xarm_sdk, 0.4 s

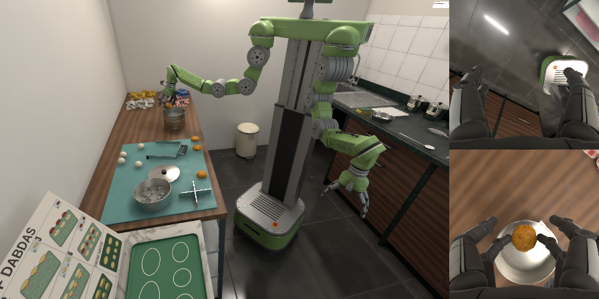R 324 -750 148, 6 -37 -93, -99 -15 0, 86, tips 18 -51 147, 18 50 147, -18 30 147, -18 -30 147. L 343 453 84, 0 0 -100, 0 -100 0, 126, tips 18 74 147, 18 -74 147, -18 -74 147, -18 74 147. Base. Camera 1124 503 708, -63 -56 -54, -68 74 3
right.set_servo_cartesian([324.5, -750.3, 147.8, -179.9, -21.9, -81.3])
right.set_gripper_position(578)
right.move_thumb(18.5, -51.4, 146.7)
right.move_index(18.4, 50.3, 146.6)
right.move_middle(-18.4, 30.2, 147.4)
right.move_ring(-18.4, -30.4, 147.3)
left.set_servo_cartesian([343.4, 452.7, 83.6, -180.0, 0.1, 0.0])
left.set_gripper_position(850)
left.move_thumb(18.4, 74.0, 146.6)
left.move_index(18.4, -74.1, 146.5)
left.move_middle(-18.4, -74.1, 146.5)
left.move_ring(-18.4, 74.1, 146.5)
base.move(0.0, 0.0, 0.0)

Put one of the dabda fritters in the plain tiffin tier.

right.set_servo_cartesian([322.9, -750.7, 104.5, -179.9, -21.8, -81.3])
right.set_gripper_position(576)
right.move_thumb(18.5, -50.5, 147.1)
right.move_index(18.4, 50.9, 146.6)
right.move_middle(-18.4, 28.0, 146.9)
right.move_ring(-18.4, -28.2, 146.8)
left.set_servo_cartesian([343.4, 452.6, 83.6, -180.0, 0.1, 0.0])
base.move(-0.1, 0.1, 0.0)
